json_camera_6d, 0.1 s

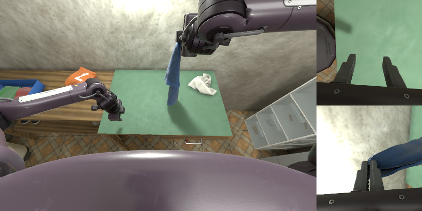R 102 -265 447, 1 -53 85, -1 85 53, 2. L -226 59 711, 0 37 93, 1 -93 37, 46. Base. Head 0 60. Camera 779, 0 -50 -87
{"right": {"position": [0.102, -0.265, 0.447], "rotation": [1.000, 0.012, -0.002, -0.009, 0.845, 0.534], "gripper": 0.002}, "left": {"position": [-0.226, 0.059, 0.711], "rotation": [-1.000, -0.008, 0.001, 0.008, -0.929, 0.371], "gripper": 0.046}, "base": [0.000, 0.000, 0.000], "head": [-0.001, 1.048]}

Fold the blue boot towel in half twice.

{"right": {"position": [0.101, -0.265, 0.446], "rotation": [1.000, 0.010, -0.004, -0.007, 0.844, 0.536], "gripper": 0.000}, "left": {"position": [-0.226, 0.059, 0.711], "rotation": [-1.000, -0.008, 0.000, 0.008, -0.929, 0.371], "gripper": 0.046}, "base": [0.000, 0.000, 0.000], "head": [0.000, 1.047]}
